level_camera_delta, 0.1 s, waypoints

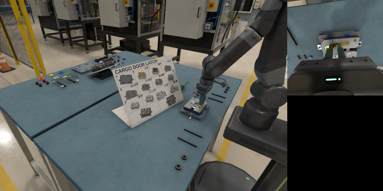R 340 492 756, 0 100 0, -61 0 -80, 15. Base. Camera 553, 1 52 86, 100 -2 0

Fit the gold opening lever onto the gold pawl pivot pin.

R500500500500501500510 B500500500
